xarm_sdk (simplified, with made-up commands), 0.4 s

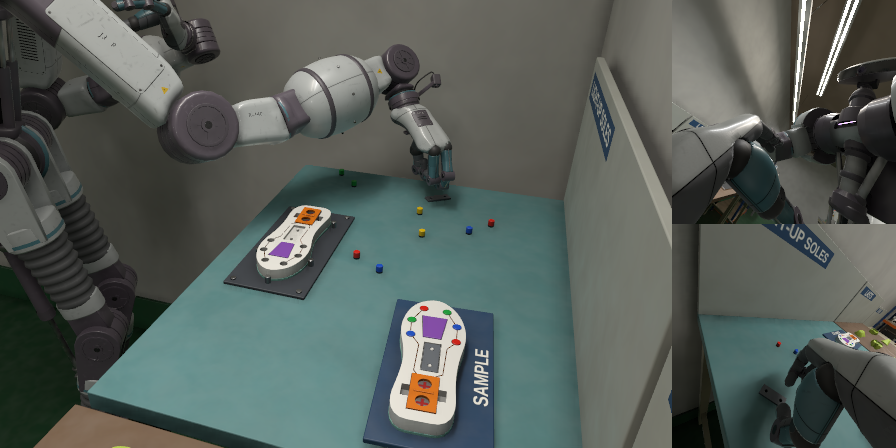R 783 -154 31, 9 -2 -100, 19 -98 3, 17, tips 24 32 134, 26 84 135, 8 54 93. L 163 39 345, -87 -49 0, -40 72 -57, 119, tips 21 13 152, 30 -130 154, 6 -130 154. Base. Camera 395 -1182 525, 16 86 -48, 99 -17 1
right.set_servo_cartesian([782.8, -153.5, 30.7, 178.0, -5.0, 11.1])
right.set_gripper_position(119)
right.move_thumb(24.3, 32.1, 133.6)
right.move_index(25.7, 84.1, 135.1)
right.move_middle(8.4, 54.3, 92.7)
left.set_servo_cartesian([163.1, 38.7, 345.2, -89.5, -55.4, 118.8])
left.set_gripper_position(850)
left.move_thumb(21.4, 13.5, 151.9)
left.move_index(29.9, -129.6, 153.6)
left.move_middle(5.8, -130.1, 154.5)
base.move(0.0, 0.0, 0.0)

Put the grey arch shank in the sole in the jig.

right.set_servo_cartesian([796.0, -159.9, 17.4, 178.0, -5.1, 11.1])
right.move_thumb(24.4, 32.1, 133.7)
right.move_index(25.7, 84.3, 135.2)
right.move_middle(8.1, 54.4, 92.3)
left.set_servo_cartesian([163.2, 38.7, 345.2, -89.5, -55.4, 118.8])
base.move(-0.1, 0.0, 0.0)
